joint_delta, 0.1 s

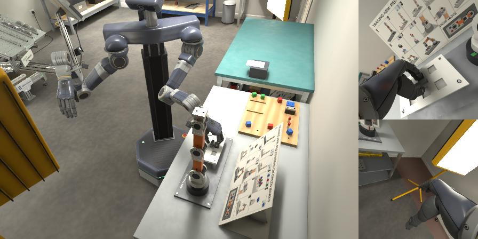R joints 83 60 -29 112 69 -115 -2, 348 -438 258, 0 0 -100, 100 0 0, 96, tips 15 -12 123, 21 106 124, 4 106 125, -13 107 122, -28 104 102. L joints -45 53 54 82 -68 -83 39, 569 202 94, 1 1 -100, -55 -84 -2, 25, tips 15 -27 124, 23 -67 126, 6 -67 125, -10 -41 64, -22 -39 58. Torso joints 502. Base. Camera 1328 -74 972, -73 11 -67, 18 98 -3

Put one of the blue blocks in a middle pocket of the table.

L501502499501499498498503t500504500i500496500m500496500r500500501l501500501 B500500500
